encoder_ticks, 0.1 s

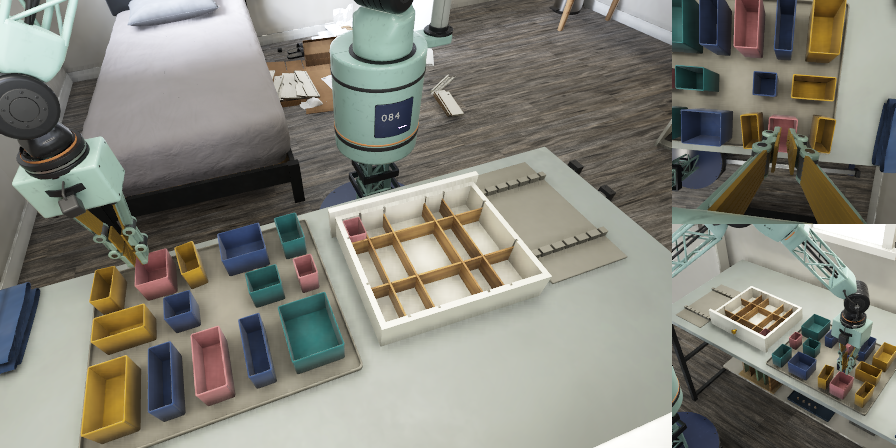R joints 58 48 90 1 43 -55, 482 -724 135, 0 2 -100, -6 -100 -2, 13. Torso joints 150. Camera 1055 -462 713, -64 18 -75, 32 95 -5
2711,2599,3072,2057,2536,1417,13,150

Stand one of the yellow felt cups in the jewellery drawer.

2730,2630,3007,2047,2555,1405,13,150
